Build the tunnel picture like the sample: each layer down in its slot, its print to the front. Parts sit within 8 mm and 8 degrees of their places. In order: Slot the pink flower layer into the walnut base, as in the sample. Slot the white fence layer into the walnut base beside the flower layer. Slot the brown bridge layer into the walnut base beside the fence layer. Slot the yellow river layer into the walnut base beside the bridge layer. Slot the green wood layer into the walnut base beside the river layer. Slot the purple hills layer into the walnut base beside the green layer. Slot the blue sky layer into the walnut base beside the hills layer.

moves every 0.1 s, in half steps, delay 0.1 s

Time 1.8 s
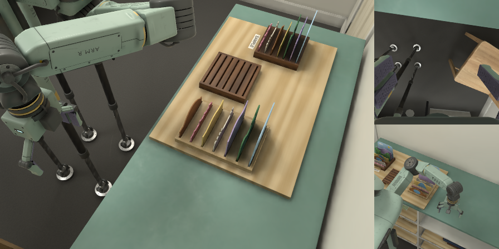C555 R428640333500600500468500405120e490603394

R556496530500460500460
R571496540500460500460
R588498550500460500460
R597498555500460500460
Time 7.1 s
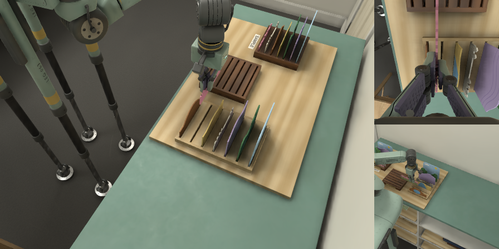C555 R514663405500600499590499457002e493616492

R515512609e435510582
R511518607e426498577
R509522598e431500564
R506528582e444516553
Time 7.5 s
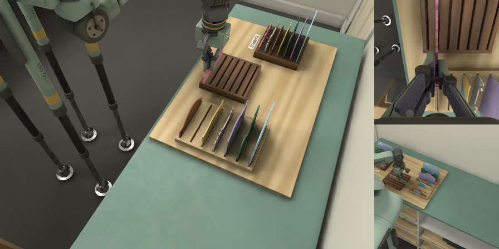C555 R516666424500600500590499457002e482618504

R505538558
R504540534
R502536516
R500524504
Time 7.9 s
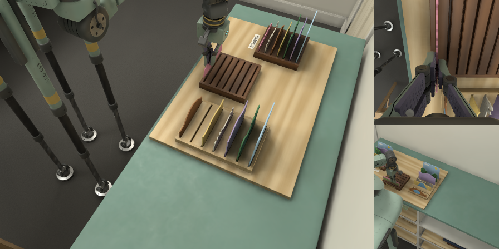C555 R517673435500600500590500457002e473622513

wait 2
R500500500
hold
R500504500
R500506498
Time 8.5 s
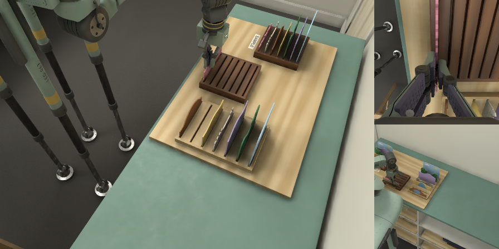C555 R517675435500600500590500457002e473624514

R502510498
R502510498
R500510500
R500510500
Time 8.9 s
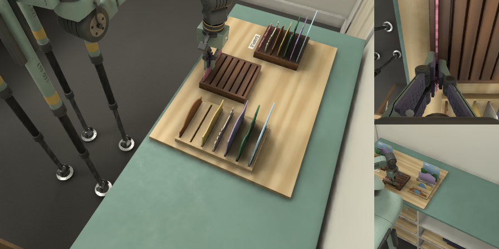C555 R517677435500600500590500457002e473624513

R500512500
R500512500
R500512500
R500510500
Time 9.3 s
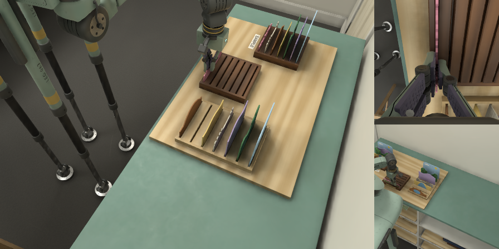C555 R517680435500600500590500457002e473625514

R500508500
R500506500
hold
hold
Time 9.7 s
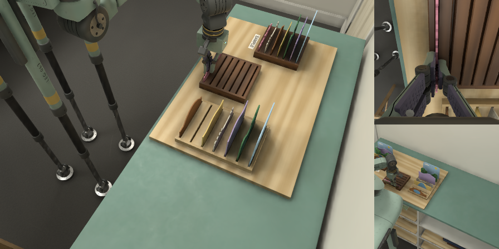C555 R517681435500600500590500457002e473626514

hold
R500500500500500500510
R500500500500500500507
hold
hold
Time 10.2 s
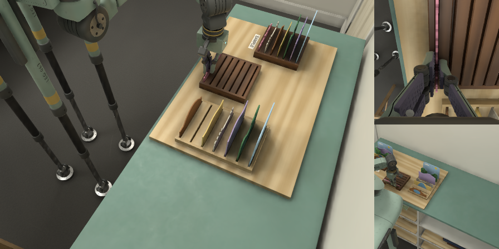C555 R517681435500600500590500457008e473626514

R500490500
R500476500
R501456492
R502438480
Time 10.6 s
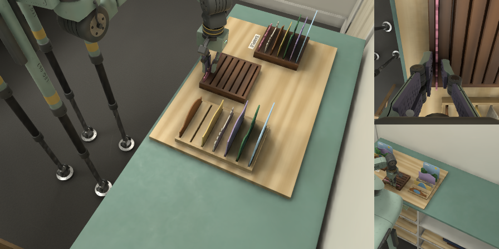C555 R517679435500600500590500457013e473625514

R505434453
R507446421
R508462398
R509474390
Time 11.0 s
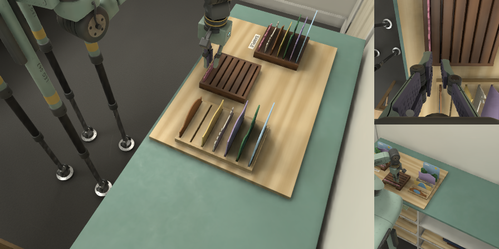C555 R518667426500600500590500457013e480618507

R509480388
R509484386
R509486386
R509490386
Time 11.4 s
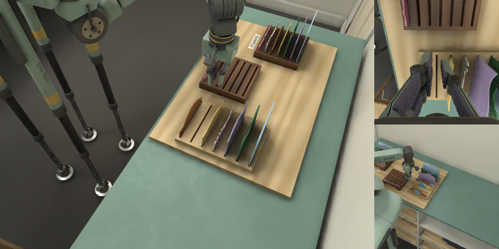C555 R520662402500600500590500457013e494612488

R509496388
R509506388
R507528405
R505560437
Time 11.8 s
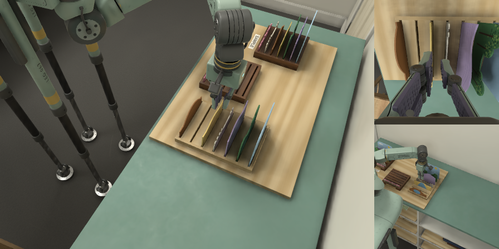C555 R522662376500600501590500457013e505610462

R504578469
R503578490
R500564498
R500546502
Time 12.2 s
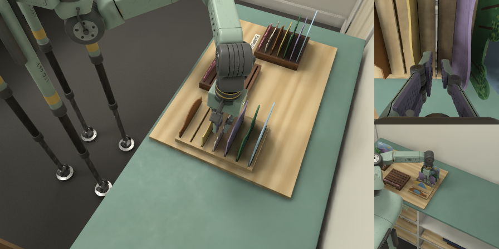C555 R523675370500600500590500457013e507615458

R500526502
R500512502
hold
hold
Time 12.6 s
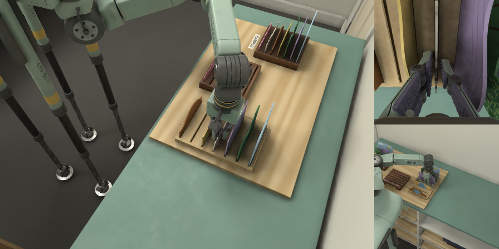C555 R523681370500600500590500457013e508618459

hold
R500500500500500500487
hold
hold
hold
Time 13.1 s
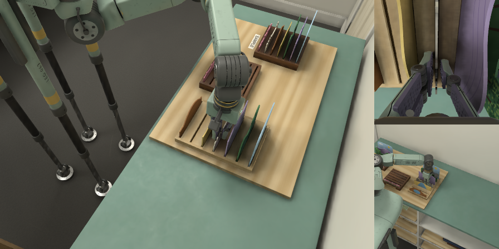C555 R523681370500600500590500457008e508618459

hold
hold
hold
hold
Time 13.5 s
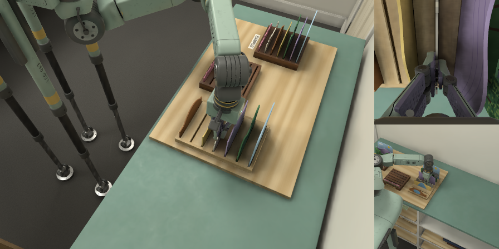C555 R523681370500600500590500457002e508618459

R500492500
R500478500
R500456500
R500436500
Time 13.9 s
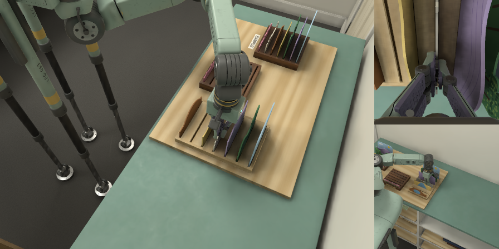C555 R523679370500600500590500457002e507616459

R505424511
R512420537
R520432564
R520454586
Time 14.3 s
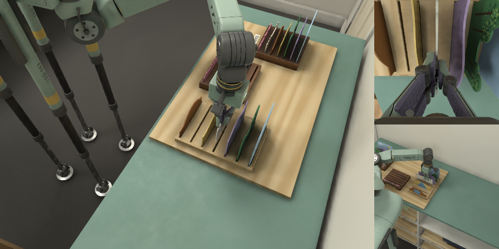C555 R524665373500600500590500457002e505611461

R516476601
R508492606
R500504607
R494510607
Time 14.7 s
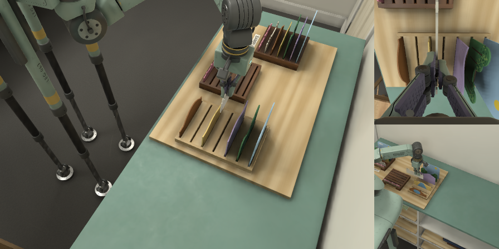C555 R527658393501600499590499457002e499609478

R490516606
R488520606
R488524600
R487528594
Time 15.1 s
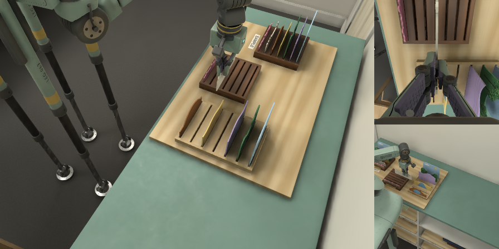C555 R525661414501600499590499457002e488613496

R487534576
R492538553
R496540531
R497536512
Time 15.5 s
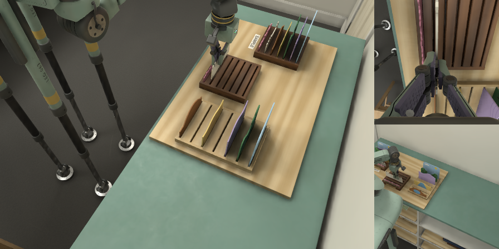C555 R523668431500600499590499457002e478619509

R500524502
hold
R500502500
hold
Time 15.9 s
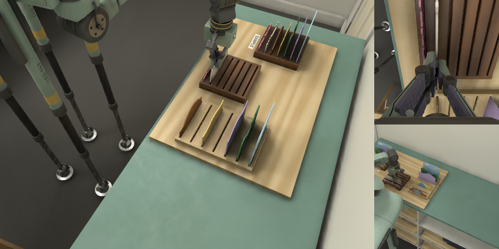C555 R522673432500600500590500457002e477621510

hold
R500502500
R500506500
R500510500
R500512500
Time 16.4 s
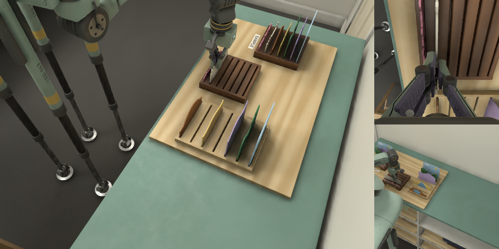C555 R522674432500600500590500457002e477622510

R500512500
R500512500
R500512500
R500512500
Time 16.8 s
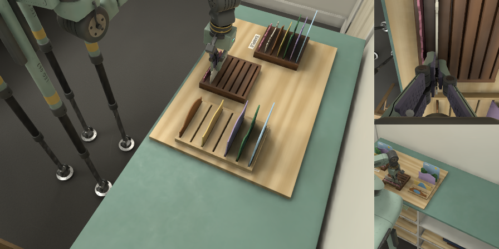C555 R522677432500600500590500457002e477623510

R500512500
R500512500
R500508500
hold
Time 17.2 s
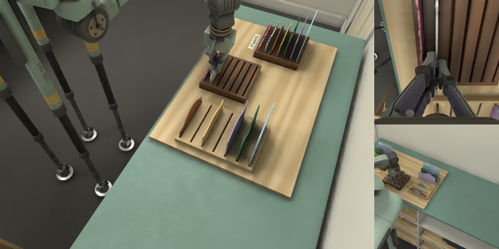C555 R522679432500600500590500457002e477624510

hold
R500500500500500500510
R500500500500500500507
hold
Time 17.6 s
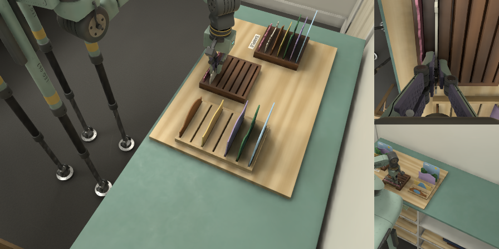C555 R522679432500600500590500457008e477624510

hold
R500498500
R500486500
R500470500
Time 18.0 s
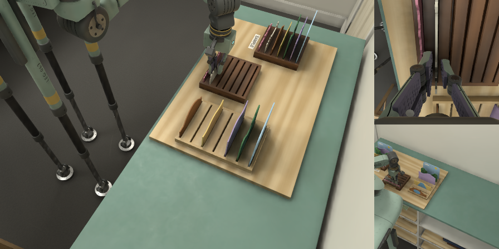C555 R522679432500600500590500457013e477624510

R497450492
R492438481
R479442454
R466456430
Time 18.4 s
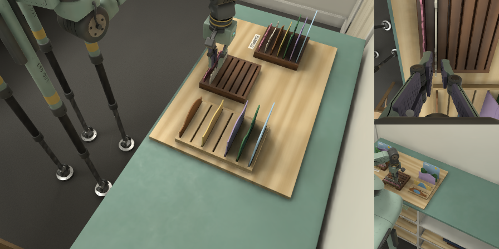C555 R521668430500600500590499457013e478619509

R457468410
R455478407
R455484405
R455488405
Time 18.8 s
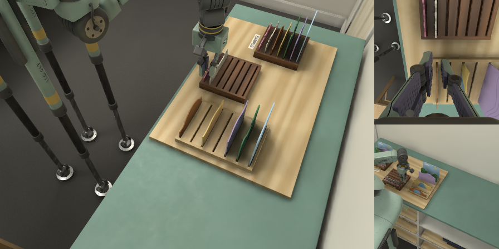C555 R511662409501600500590500457013e488611496

R454492403
R455498407
R457512408
R460528416
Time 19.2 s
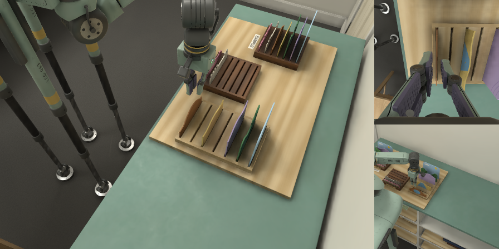C555 R502662389500600501590500457013e497606479

R475552444
R489572475
R497574494
R500562500
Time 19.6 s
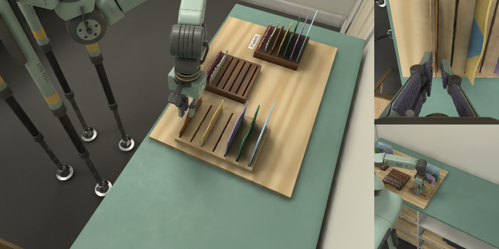C555 R498674381500600500590500457013e501609471

R500546500
R500532500
R500516502
R500506502
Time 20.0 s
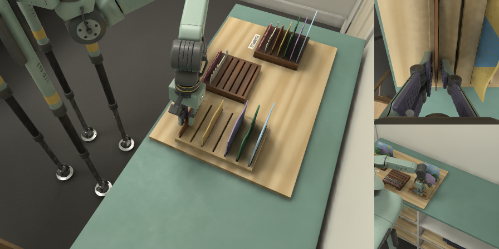C555 R498682382500600500590500457013e503613471

R500500500
hold
hold
hold
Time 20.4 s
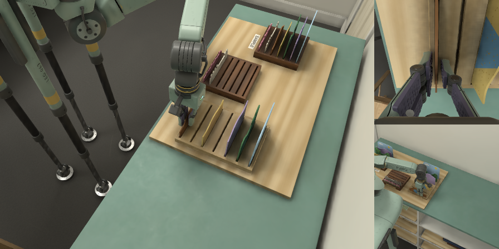C555 R498682382500600500590500457013e503613472

hold
hold
hold
R500500500500500500487
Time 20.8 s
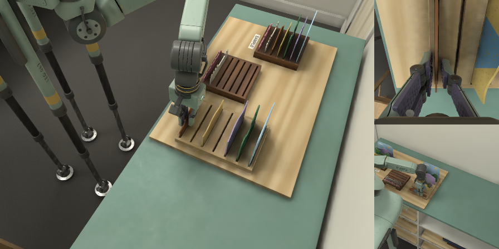C555 R498682382500600500590500457013e503613472

hold
hold
hold
hold
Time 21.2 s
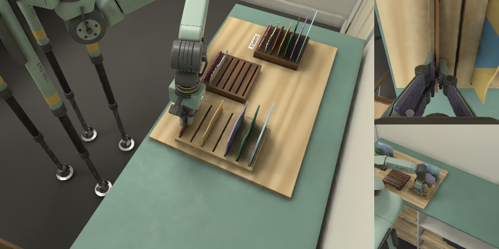C555 R498682382500600500590500457002e503613472

hold
hold
hold
R500492500
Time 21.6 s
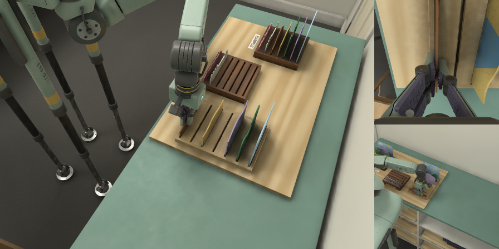C555 R498682382500600500590500457002e503613472

R500478500
R500458502
R502438504
R512428519
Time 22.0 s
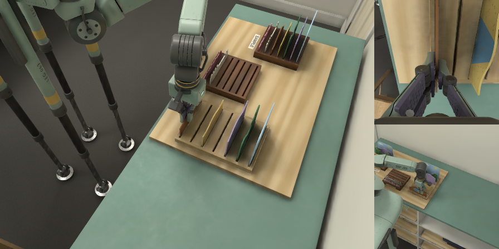C555 R498676382500600500590500457002e502611472

R530434547
R547450571
R556470584
R559484590
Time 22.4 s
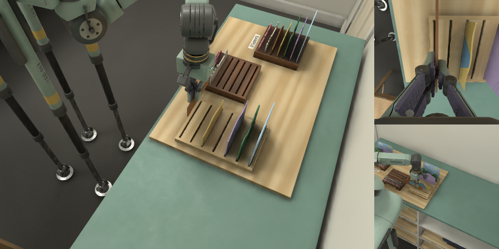C555 R507663395500600499590500457002e495608484

R559492590
R557500592
R555508592
R550516587
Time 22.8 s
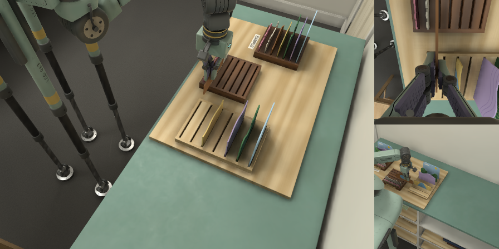C555 R519663414500600499590500457002e487612498

R546524581
R538530568
R526538551
R518538532
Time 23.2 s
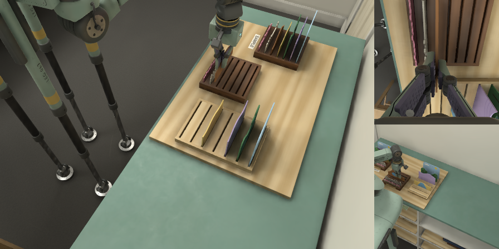C555 R526668428500600499590500457002e481618506

R508534515
R502524504
hold
hold
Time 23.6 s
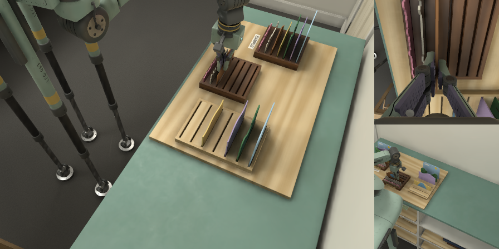C555 R528674430500600500590500457002e480621507

hold
hold
R500504500
R500508500
R500510500
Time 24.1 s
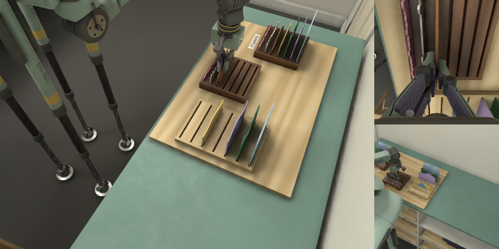C555 R528674430500600500590500457002e480621507

R500510498
R500510498
R500510500
R500510502
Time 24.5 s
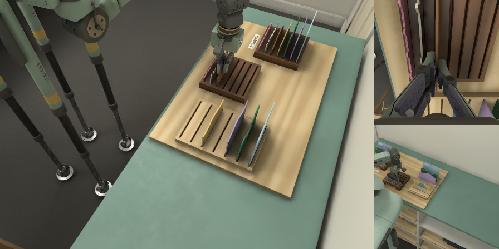C555 R528676430500600500590500457002e481622507

R500510502
R500510500
R500510498
R500510498
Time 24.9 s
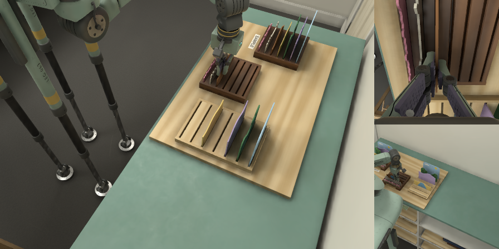C555 R528678430500600500590500457002e481623507

R500510500
hold
hold
hold
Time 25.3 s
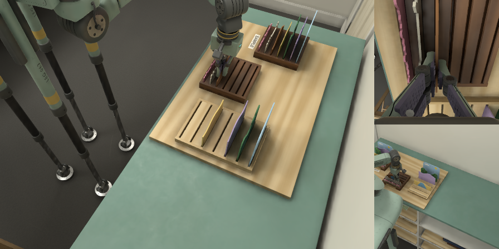C555 R528680430500600500590500456002e481624507

hold
hold
hold
hold
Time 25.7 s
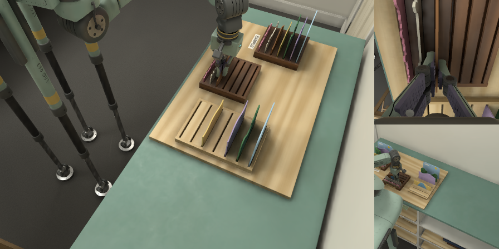C555 R528680430500600500590500456002e481624507

R500502500500500500510
R500502500500500500507
hold
hold
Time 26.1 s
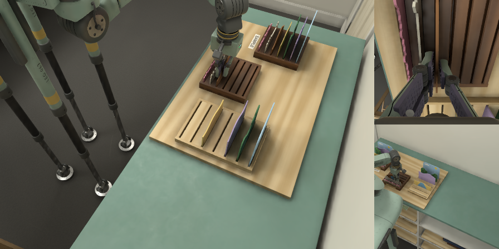C555 R528680430500600500590500456011e481624507

hold
hold
R500492500
R500476500
